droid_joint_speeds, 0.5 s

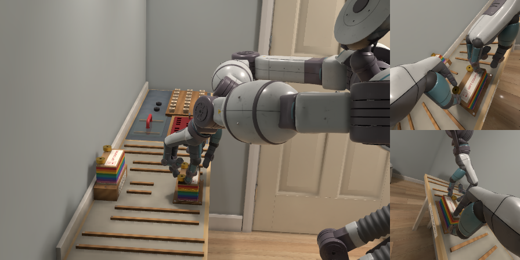R joints 118 38 -87 123 53 -47 43, 643 118 68, 13 25 -96, 55 78 28, 17, tips 22 32 153, 23 84 154, 9 54 93. L joints -18 117 47 119 87 -37 23, 694 232 78, 0 -3 -100, -82 57 -2, 14, tips 20 -33 153, 25 -81 154, 8 -56 97. Torso joints 284. Base. Camera 616 1489 681, 3 -94 -35, -100 -5 4

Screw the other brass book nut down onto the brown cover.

[0.00, 0.00, 0.00, 0.00, 0.00, 0.00, 0.00, 0.87, 0.000, 0.000, 0.000, 0.000, 0.000, 0.000, 0.000, 0.000, 0.000, 0.00, 0.00, 0.00, 0.00, 0.00, 0.00, 0.00, 1.00, -0.007, -0.024, -0.006, 0.005, 0.026, -0.006, 0.000, 0.000, 0.000, 0.000, 0.000, 0.000, 0.000]
